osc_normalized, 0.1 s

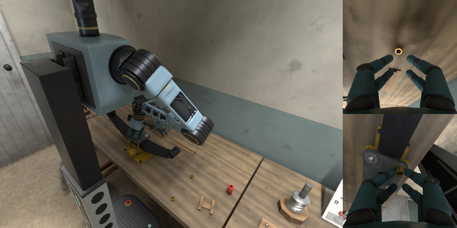R 174 -15 153, -10 23 -97, -91 -41 0, 15, tips 18 -16 131, 19 16 132, -19 12 131, -19 -13 131. L 422 -3 50, 7 -24 -97, 95 30 0, 27, tips 18 22 131, 19 -22 131, -19 -22 131, -19 22 131. Base. Camera -245 -627 740, 64 56 -52, 66 -75 2

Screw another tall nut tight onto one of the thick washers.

[0.000, 0.000, 0.000, 0.000, 0.000, 0.000, 1.00, 0.000, 0.062, -0.037, 0.000, -0.088, -0.061, 0.000, -0.089, -0.060, 0.000, 0.089, -0.057, 0.000, 0.000, 0.000, 0.000, 0.000, 0.000, 0.51, 0.000, 0.000, 0.000, 0.000, 0.000, 0.000, 0.000, 0.000, 0.000, 0.000, 0.000, 0.000, 0.000, 0.000, 0.000]
